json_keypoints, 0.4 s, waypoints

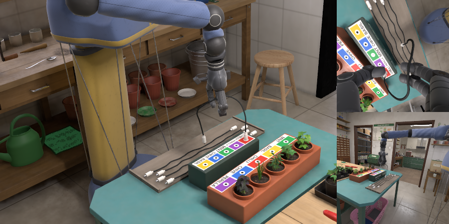R 760 -391 1000, 0 8 -100, -66 75 6, 32, tips 0 -28 158, 15 26 160, -15 26 160. Base. Camera 1500 -1843 1878, -49 73 -47, 85 52 -7
{"arm": {"points": [759.6, -400.5, 1119.7, 777.2, -410.2, 998.6, 743.0, -371.6, 1001.5], "thumb": [0.0, -28.4, 158.4], "index": [15.2, 25.9, 160.0], "middle": [-15.2, 25.6, 159.9]}, "base": [0.0, 0.0, 0.000]}

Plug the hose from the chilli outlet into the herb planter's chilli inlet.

{"arm": {"points": [730.7, -373.2, 1122.7, 748.9, -381.9, 1002.7, 729.2, -346.7, 1004.0], "thumb": [0.0, -23.8, 158.5], "index": [15.2, 18.2, 160.0], "middle": [-15.2, 17.9, 159.9]}, "base": [0.1, 0.1, 0.000]}
